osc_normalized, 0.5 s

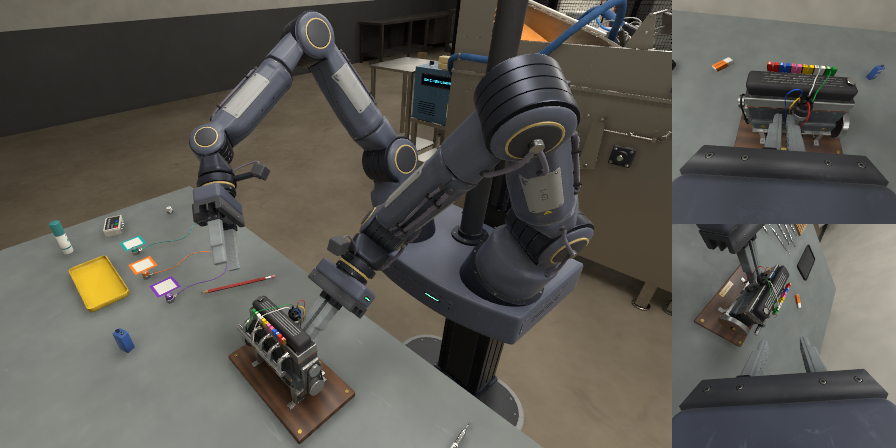R 552 -97 1064, 31 72 -62, 48 44 76, 45. L 486 36 955, 82 3 -58, 4 -100 0, 6. Base. Camera 711 436 1461, -50 -68 -54, -79 61 -3

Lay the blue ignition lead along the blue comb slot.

[0.000, 0.000, 0.000, 0.000, 0.000, 0.000, 0.18, -0.003, 0.000, -0.001, 0.011, 0.005, -0.007, 1.00, 0.000, 0.000, 0.000]
